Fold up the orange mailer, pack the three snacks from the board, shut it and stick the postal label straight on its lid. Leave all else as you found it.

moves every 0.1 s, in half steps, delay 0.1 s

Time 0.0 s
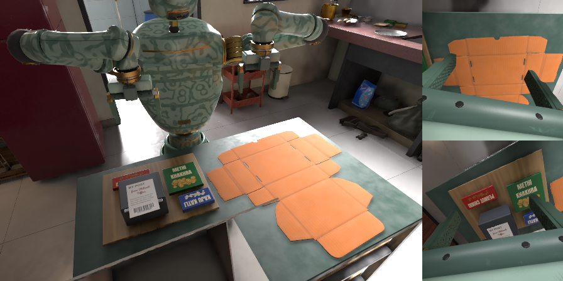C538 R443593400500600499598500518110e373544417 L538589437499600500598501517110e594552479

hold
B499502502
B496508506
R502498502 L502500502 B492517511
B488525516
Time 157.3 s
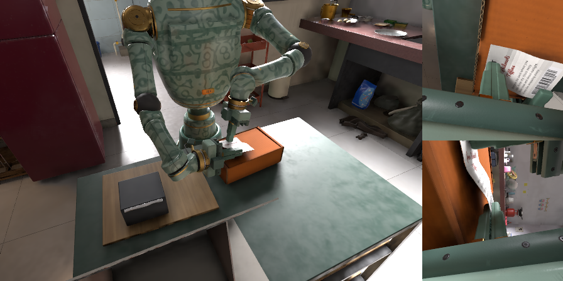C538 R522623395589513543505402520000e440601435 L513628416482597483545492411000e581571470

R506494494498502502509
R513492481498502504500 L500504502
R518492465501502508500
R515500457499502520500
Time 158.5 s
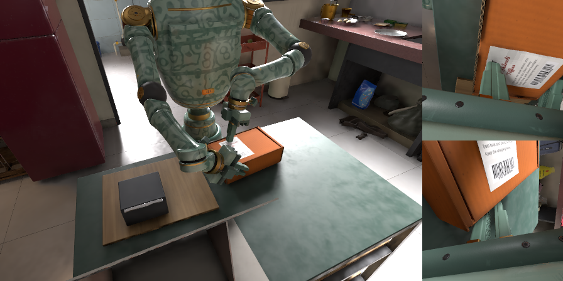C538 R525634383571561536554421527009e449587425 L513628416481597483545492411000e581571470

L500504500
R498502504
hold
hold
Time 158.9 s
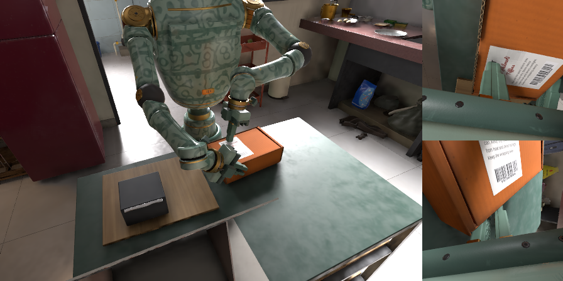C538 R524634384570562535555422528009e447588425 L513628416481597483545493411000e581571470

L500502502500498500500
hold
L505504492
L511504481
L516504471
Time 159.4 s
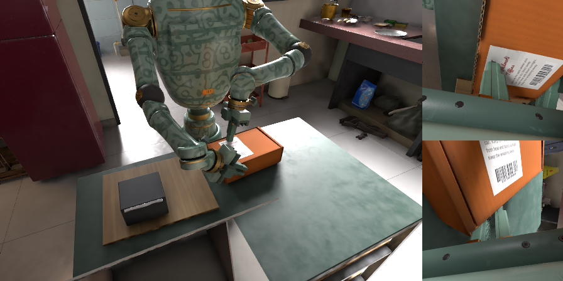C538 R524634384570562535555422528009e447589425 L513628416481597483545493411000e581571470

L520504467
L520504465
L520504465500500498500
L518506465
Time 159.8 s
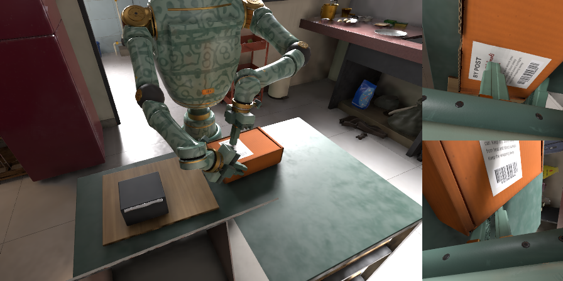C538 R524634384570562535555422528009e447589425 L516628410481597483545493411000e579570469

L518506465500500500500
L518504467
L520506467
L518506465
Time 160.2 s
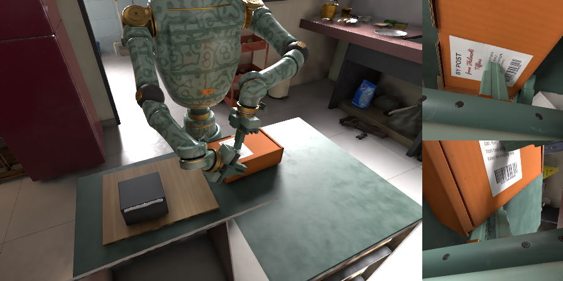C538 R524634384570562535555422528009e447589425 L520628404481597484545494411000e577570467

L518504467
L518504465
L516504469
L511504479
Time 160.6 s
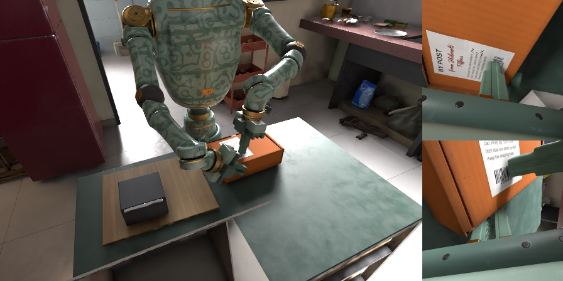C538 R524634384570562535555422528009e447589425 L523627397481597484545494411000e574569466

L505504490
hold
hold
hold
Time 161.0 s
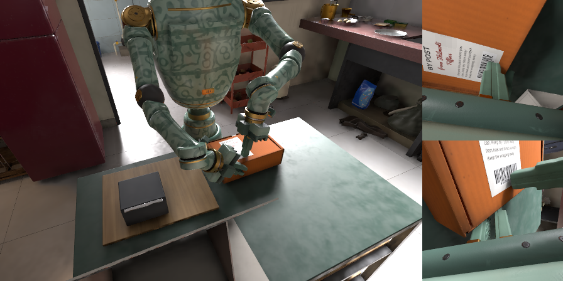C538 R524634384570562535555421528009e447589426 L525627394481597484545494411000e573569465

R503482492 L505464508
R505462484 L513428519498500498540
R499432484 L533422542496500498540
R487414491 L548446565496500496540
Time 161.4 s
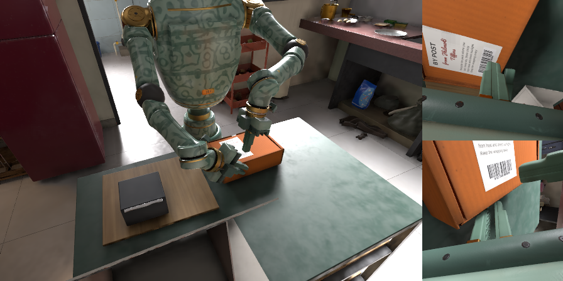C538 R525631382570562535555421528009e448587424 L526620396482597483545493411003e576565466

R474406498 L561460580494500496540
R458408505500500500540 L566466588494500494537
R437420520502500500540 L568470592496500494500
R420432533502500500540 L566470594496500494500
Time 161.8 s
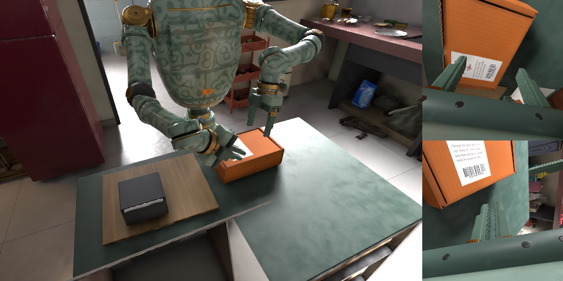C538 R520613381570562534556422528014e439585422 L538611411485596478545487412080e595561477

R408442540502498498535 L566470592496500496500
R407444542502498498500 L568470592496500496500
R407444542 L568470592496500494500
R407442542 L568470592496500494500
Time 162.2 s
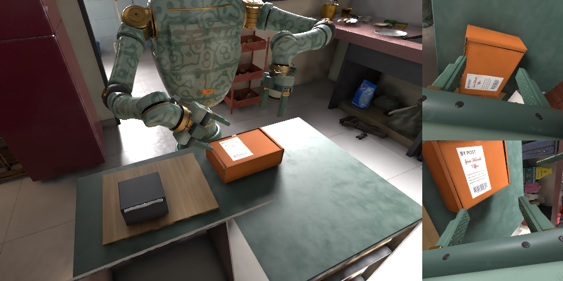C538 R502600389571562534556422528080e418587423 L552605430488596474545481413080e610557495

R405444542 L568470592496500494500
R410448540 L564472588496500494500
R444466526 L540482558
R479486509 L514492523
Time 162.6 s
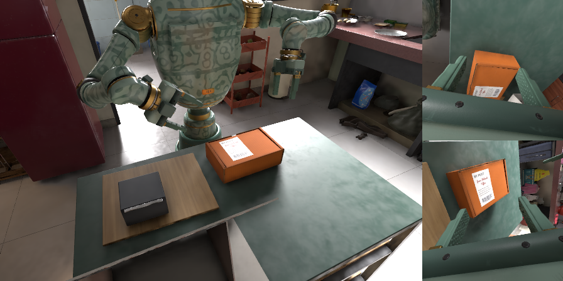C538 R483588397571562534556422528080e398582427 L566600448492595469544475414080e619552519

hold
hold
hold
hold
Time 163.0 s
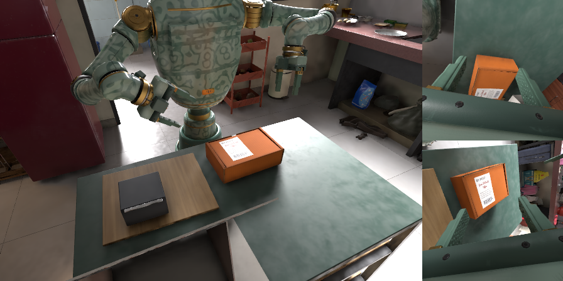C538 R480587398570562535555421528080e395581428 L568599450493595469544475414080e620551522

L500500502
L500502502
hold
hold
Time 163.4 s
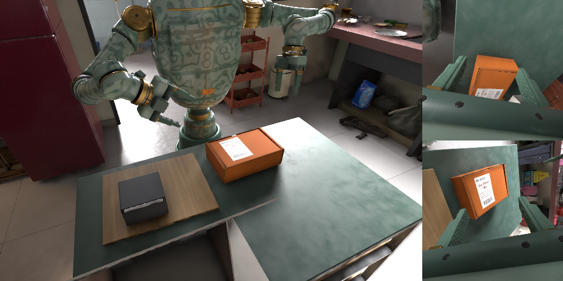C538 R480587398570562535555421528080e395581428 L568599451493595469544475414080e620551522

hold
hold
hold
hold
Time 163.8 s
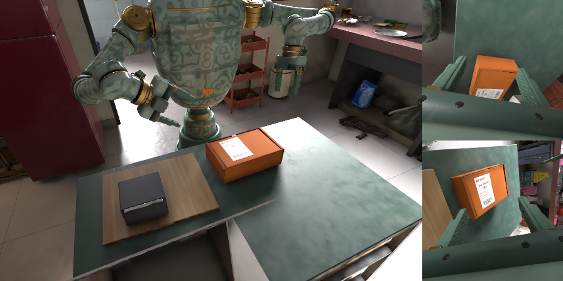C538 R480587398570562535555421528080e395581428 L568599451493595469544476414080e620551522

hold
hold
hold
hold
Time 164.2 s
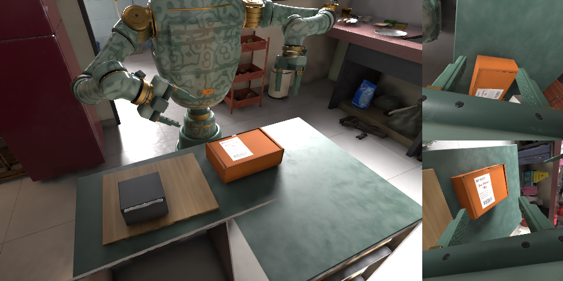C538 R480587398570562535555421528080e395581428 L568599451493595469544475414080e620551522

done
